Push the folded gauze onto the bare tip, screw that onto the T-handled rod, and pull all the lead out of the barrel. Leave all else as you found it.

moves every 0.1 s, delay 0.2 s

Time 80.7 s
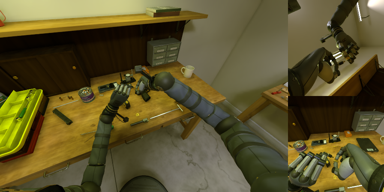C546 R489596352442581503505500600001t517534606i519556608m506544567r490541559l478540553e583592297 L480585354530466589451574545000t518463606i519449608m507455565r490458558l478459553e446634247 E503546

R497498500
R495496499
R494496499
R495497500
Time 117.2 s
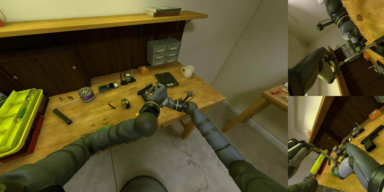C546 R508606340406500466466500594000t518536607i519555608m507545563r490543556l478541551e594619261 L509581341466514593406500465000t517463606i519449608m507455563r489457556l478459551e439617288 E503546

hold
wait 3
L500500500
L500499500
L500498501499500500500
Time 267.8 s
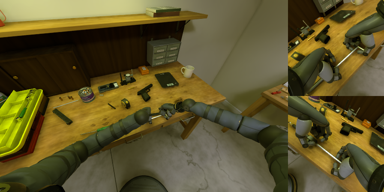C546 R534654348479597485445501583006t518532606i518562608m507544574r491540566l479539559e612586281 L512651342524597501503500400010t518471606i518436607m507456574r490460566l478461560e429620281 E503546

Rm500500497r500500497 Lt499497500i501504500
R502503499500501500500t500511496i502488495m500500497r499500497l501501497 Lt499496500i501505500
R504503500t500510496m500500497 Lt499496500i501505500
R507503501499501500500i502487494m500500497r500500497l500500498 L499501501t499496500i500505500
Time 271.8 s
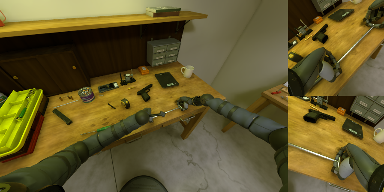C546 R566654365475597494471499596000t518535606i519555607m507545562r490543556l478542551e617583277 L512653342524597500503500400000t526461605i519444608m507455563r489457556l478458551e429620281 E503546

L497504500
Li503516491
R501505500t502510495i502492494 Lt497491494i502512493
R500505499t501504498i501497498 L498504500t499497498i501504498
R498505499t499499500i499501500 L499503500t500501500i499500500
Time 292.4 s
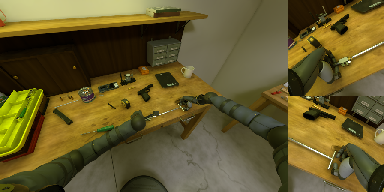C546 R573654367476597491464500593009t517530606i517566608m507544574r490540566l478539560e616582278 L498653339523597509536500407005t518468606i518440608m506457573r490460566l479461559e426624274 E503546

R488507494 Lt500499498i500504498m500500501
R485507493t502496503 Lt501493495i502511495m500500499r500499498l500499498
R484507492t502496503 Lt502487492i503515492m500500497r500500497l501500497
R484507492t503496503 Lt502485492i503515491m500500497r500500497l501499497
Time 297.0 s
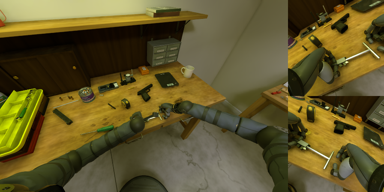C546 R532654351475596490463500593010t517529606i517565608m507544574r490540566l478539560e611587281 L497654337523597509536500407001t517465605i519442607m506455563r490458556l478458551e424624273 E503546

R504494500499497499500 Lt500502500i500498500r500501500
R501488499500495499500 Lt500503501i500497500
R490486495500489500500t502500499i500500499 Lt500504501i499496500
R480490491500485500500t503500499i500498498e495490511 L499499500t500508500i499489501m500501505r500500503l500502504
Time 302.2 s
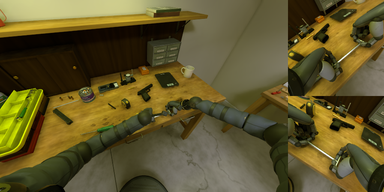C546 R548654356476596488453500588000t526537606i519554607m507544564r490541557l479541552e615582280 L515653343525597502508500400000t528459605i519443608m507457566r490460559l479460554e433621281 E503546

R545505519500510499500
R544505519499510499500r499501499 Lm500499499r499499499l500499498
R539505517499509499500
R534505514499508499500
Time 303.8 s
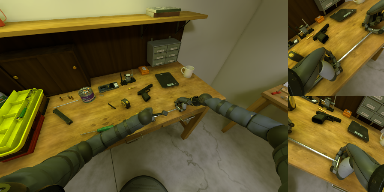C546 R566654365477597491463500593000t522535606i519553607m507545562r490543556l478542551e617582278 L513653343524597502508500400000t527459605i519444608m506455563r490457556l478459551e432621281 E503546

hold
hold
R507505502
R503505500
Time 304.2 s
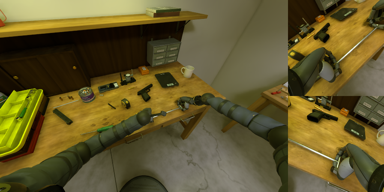C546 R568654366476597491464499593000t521535606i519554607m507545562r490543556l478542551e616582278 L513653343525597502508500400000t524461605i519444608m506455563r490457556l478459551e431621281 E503546

R499505499e501496501 Lt497488492i503516490
R497505498
R497505498
hold
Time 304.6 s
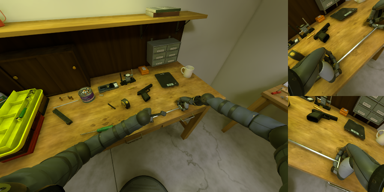C546 R567654365476597492465499594000t520535605i519554607m507545562r490543556l478542551e616581278 L512653343524597502508500400000t524461605i519444608m506455563r490457556l478459551e430621280 E503546

hold
hold
hold
hold
hold
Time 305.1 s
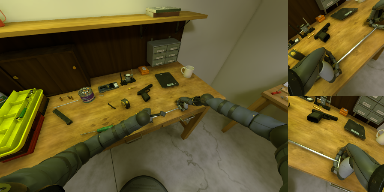C546 R566654365475597492466499594000t519535605i519554607m507545562r490543556l478542551e616581278 L512653342524597502508500400000t524461605i519444608m506455563r490457556l478459551e430621280 E503546

Lt499493497i501508496
L499503500t499500500i500501500
L500503501t500502500i500499500
L500502501t500503501i500498500
L501501501t500504501i500497500
L501499501t498508501i499491500m500501503r500501502l500501501
R501505500 L502493502t495513501i498485499m500501507r500503503l501502505
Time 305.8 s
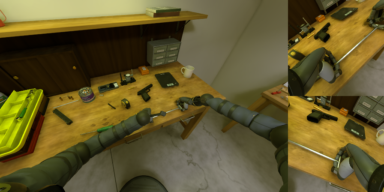C546 R566654365475597492466499594000t519535605i519554607m507545562r490543556l478542551e617581278 L512654343524597502508500400000t524463605i518442608m506455563r490457556l478459551e431621280 E503546

R503505501 L503487502t494510501m500502507r500502506l500501504e502496508
R508505502 L500483500499497502500i499495500m500500506r500501504l500501503
R514505505 L493483497498493506500i500501500m500500504l500500503
R519505507 L484487494497487511500t499500500m500500503r500500502
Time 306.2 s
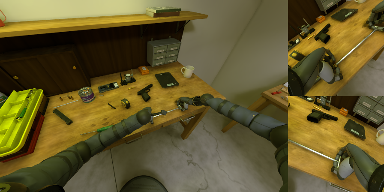C546 R567654365475597492466499594000t520535605i519554607m507545562r490543556l478542551e617581278 L513650343524597502509500400019t519476606i517428607m506457570r490460561l478460555e432620283 E503546

R523505508500501499500 L477494490496482515500t499500500i500501500r500500502l500500503
R529505510500500497500 L475501488497483514500r500500502
R535505513501499495500 L477506490498487511500r500500502l501500501
R539504515501499494500 L483509494499493507500r500500502l501500501
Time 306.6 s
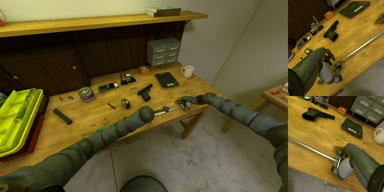C546 R574654368476597492467499594000t520536605i519554607m507545562r490543556l478542551e616582278 L504645339508600501529498404019t517477607i517429607m506457574r490460563l478461558e436620284 E503546

R540504516501499493500 L490508497499497503500
R542504517502499492500 L496505499
R540504516502499493500t501514493
R537504514501499494500
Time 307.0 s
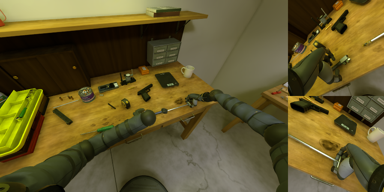C546 R590654375485599494465500594000t520536605i519554607m507545562r490543556l478542551e613582282 L498648336500600500538500407019t517477607i517429607m506457574r490460566l479461559e435621282 E503546

R530504512501500496500
R521504508
R513504504500500498500
R508504501
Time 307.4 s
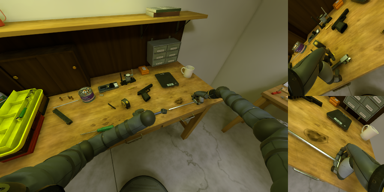C546 R603654381491600496464500593000t520536605i519554607m507545562r490543556l478542551e607583287 L498648336500600500538500407019t517477607i517429607m506457574r490460566l479461559e435621282 E503546

hold
hold
hold
hold
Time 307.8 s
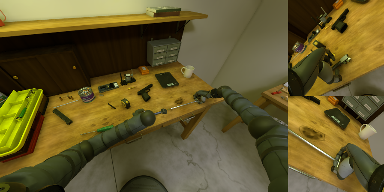C546 R605654381492600497463500593000t521536605i519554607m507545562r490543556l478542551e607583288 L498648336500600500538500407019t517477607i517429607m506457574r490460566l479461559e435621282 E503546

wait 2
L500502502500498500500t500499500i500501500
L500504503500496500500t500496499i501504499m500500499r500500499l500500499
L500507503500495500500t500498500i500501500m500500501r500500501l500501500
L500508503500495500500t500496499i500504499m500500499r500499499l500500499
L500509503500496500500t500501501i500500501m500500501r500500501l500500501e502500500
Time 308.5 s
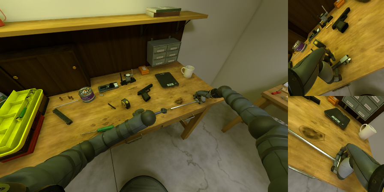C546 R605654381492600497463500593000t521536605i519554607m507545562r490543556l478542551e607583288 L498650337500600500542500409015t517474606i517432607m506457574r490460565l479461559e437621282 E503546

L500508502t500501500e500500501
L500507501500499500500e499500500
Rt500513494i503487490 L500505500t500501500i500499500
hold
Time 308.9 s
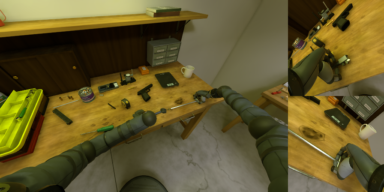C546 R605654381492600497463500593000t521536605i519554607m507545562r490543556l478542551e607583288 L497653338500600500545500411015t517474606i517432608m506457574r490460566l478461560e437621282 E503546

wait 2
Lt500495500i500505500
hold
L501501501i500505500
Li500505501
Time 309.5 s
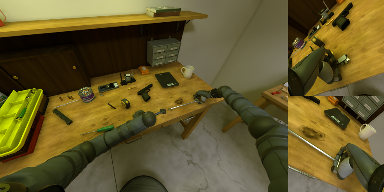C546 R605654381492600497463500593000t521536605i519554607m507545562r490543556l478542551e607583288 L497653338500600500546500411014t517474607i517433607m506457574r490460566l478461560e437621282 E503546

Lt500499500
Lt501498500i501505500
Lt501497500i501505500
Lt500496500i500505500
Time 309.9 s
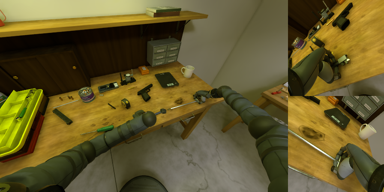C546 R605654381492600497463500593000t521536605i519554607m507545562r490543556l478542551e607583288 L497653338500600500546500411006t517469607i518440608m507457574r490460566l478461560e437621282 E503546

Lt500498499i500502499l501500499
Lt501492495i502507495m500500497r500500498l501500497
Lt502487492i503512492r500500497
Lt502486492i503513492m500500497r500500497l501500497
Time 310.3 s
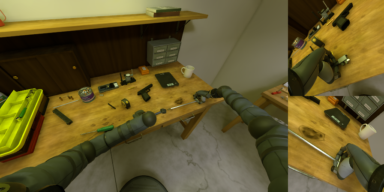C546 R605654381492600497463500593000t521536605i519554607m507545562r490543556l478542551e607583288 L497653338500600500546500411003t517468607i518442608m507457574r490460566l479461559e437621282 E503546

L500501501t502486493i500514492m500500497r500500497l501500497
L500501501t502487494m500500497r500500497
L500502501i503514493m500500497r500500497l500500498
Lm500500497r500500497l500500498
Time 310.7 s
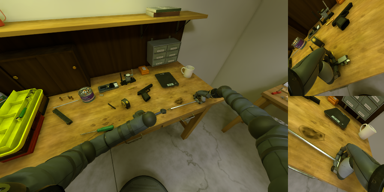C546 R605654381492600497463500593000t521536605i519554607m507545562r490543556l478542551e606583288 L497653338500600500546500411001t518466605i519443607m507457570r490460562l479461555e437621282 E503546

hold
Lt502486493m500500497r500499498l500499498
Rt500512495i503486490
hold
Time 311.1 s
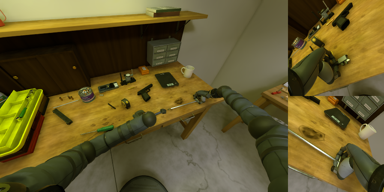C546 R605654381492600497463500593000t521537605i519554607m507545562r490543556l478542551e606583288 L497653338500600500546500411001t518466606i519443607m507457566r491460559l479460553e437621282 E503546

Lm500499498r499499499l500499499
hold
hold
R500501501500500500500 Lm500499499r500499499l500499499
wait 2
Lr500498499
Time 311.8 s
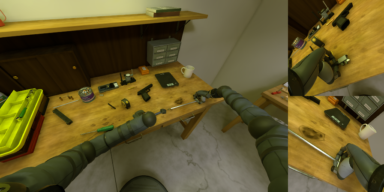C546 R605654381492600497463500593000t521536605i519554607m507545562r490543556l478542551e606583288 L497653338500600500546500411002t518466606i519443607m507455563r490458557l478458551e437621282 E503546

R500501501
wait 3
Rt500509497i502490493 L501498501
Rt500503499i501497498 L503492503500502500500
Rt500499500i500501500 L508480508500507500500
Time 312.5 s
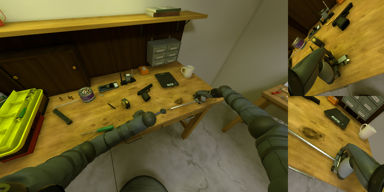C546 R605654381492600497463500593000t521536605i519554607m507545562r490543556l478542551e606583288 L497653338500600500546500411002t518466606i518443607m507455562r490457556l478458550e437621282 E503546

R500501499t500498500i499502500 L514472512500513500500
R501502499t499497500i499504500 L520472516500521500500
R502500499t500495500i499505500m500500501r500500501 L523479519500528500500
R502490498t498491501i498511500m500499505r500498503l500500503 L523489521500532500500e493483519
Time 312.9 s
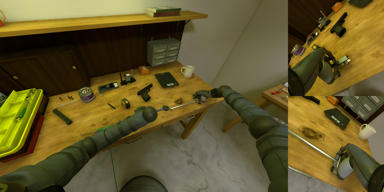C546 R605654381492600497463500593002t521534605i519557607m507545562r490543556l478542551e606583287 L503644342500600500528500404002t518466606i518443608m507455562r490457556l478458550e438617287 E503546

R501478497500501499500t497491502i498510501m500498507r500498506l501498505 L522496520500534500500e491484517
R499464492502502499500t497497501i499505501m500498507r500499504l501497504 L521499519500534500500e491485515
R496455484505503499500t498501500m499500506l500498504 L521500518500533499500e494485514
R494457476508504499500m499501504r500500502l500499504 L520500516500530499500
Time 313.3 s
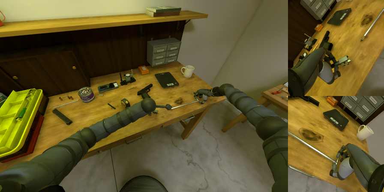C546 R605645379493600498465500594015t518525607i517568608m507543569r490541561l479540556e614578282 L512641350499600500480500402002t518466606i518443608m507455562r490457556l478458550e435610294 E503546

R491464471510506499500m500501503l500500502 L518500514500527499500
R489470469512507500500r500500502l501500502 L516502514500524499500
R488477470513507501500r500500502 L513506513500521498500
R488486471514508501500r500500502 L512510511500517499500
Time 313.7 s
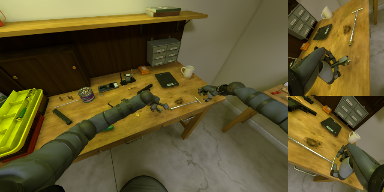C546 R603629369496599513473486595013t517527606i517567608m506544574r490541563l478539559e629569264 L520641357499600500443499418002t518466606i518443608m507455562r490457556l478458550e436604300 E503546

R487490471514508501500r500500502 L511512510501515499500
R488490471514507501500e509503465 L511512510501514499500
R489487471514508501500e507506464 L509513508500512499500
R490485471515508501500e506503465 L507514506500509500500
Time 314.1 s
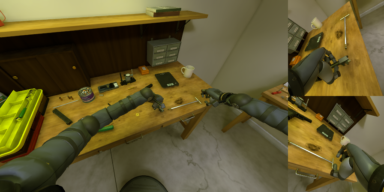C546 R598624357498594533483467593013t517527606i517567608m506544574r490541566l479539560e635568248 L526646362500600501425500434002t518466606i518443608m507455562r490457556l478458550e440602302 E503546

R490484471515508501500 L506515505500507500500
R489480468516508502500 L504513504500505500500
R487473463519509503500 L502510502500503499500
R486471462519509503500 L501506500
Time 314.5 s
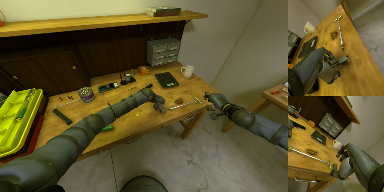C546 R593616345502585553494447585013t517527606i517567608m506544574r490541566l479539560e637566234 L528652364499600500418499442002t518466606i518443608m507455562r490457556l478458550e445601303 E503546

R489475470514506503500 Li503515491
R494485482508504502500
R499494494504502501500 L500502501500500501500
L500502501
